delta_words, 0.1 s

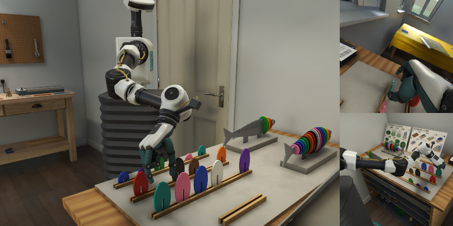R -24 313 649, 17 96 -24, -78 -2 -63, 36, tips 15 12 124, 15 82 125, 6 43 74, -10 40 66, -21 39 59. Base. Camera 439, 0 22 98, 100 1 0

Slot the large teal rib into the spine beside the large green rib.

R down 19 tipaway 0 open 1t500500500i500500500m500500500r500500499l500500500 B500500500
